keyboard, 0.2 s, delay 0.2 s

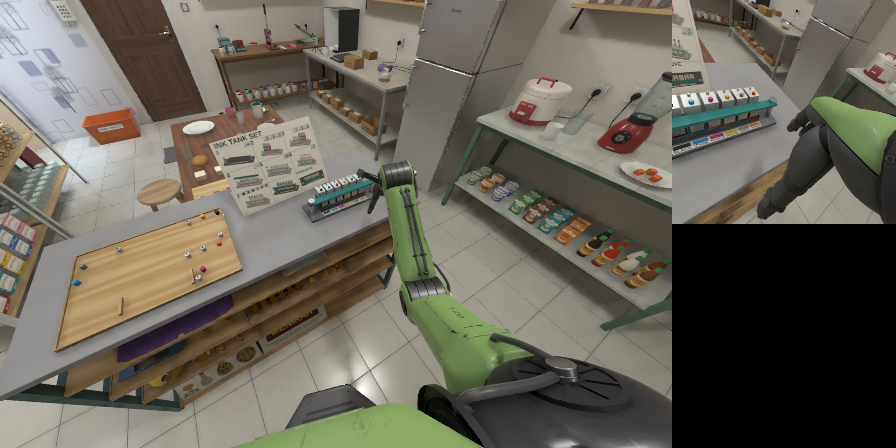R 133 508 566, -19 97 12, 40 -4 92, 71, tips 15 -12 123, 15 104 124, 7 43 74, -10 40 66. Base. Camera 683, 0 75 66, 100 0 0

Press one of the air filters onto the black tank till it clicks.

> a1 B 0 0 4.2
